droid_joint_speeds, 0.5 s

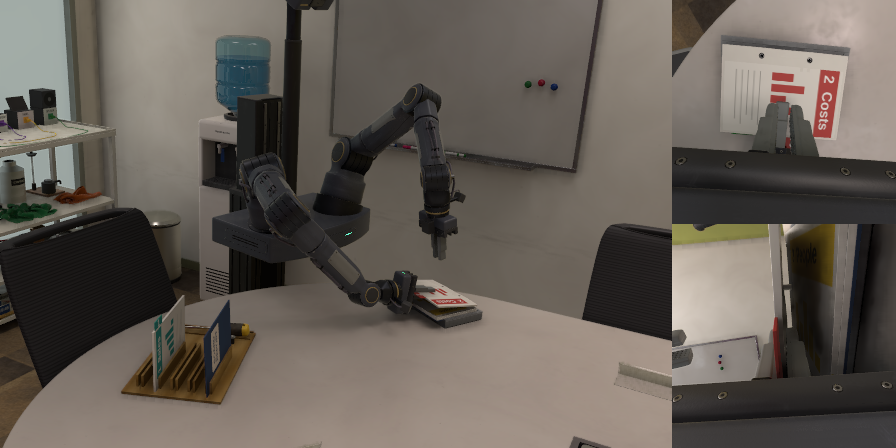R joints 32 82 27 91 68 38 -79, 523 9 61, 32 93 -16, -5 -15 -99, 5. L joints -19 55 11 79 -42 64 -58, 529 31 171, 5 17 -98, 95 -30 0, 12. Torso joints 539. Base. Camera 1500 -1588 836, -61 73 -30, 76 65 5

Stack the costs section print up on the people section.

[0.00, 0.02, -0.01, -0.02, -0.01, 0.01, 0.00, 1.00, 0.00, 0.00, 0.00, 0.00, 0.00, 0.00, 0.00, 0.89, 0.000, 0.000, 0.000, 0.000]
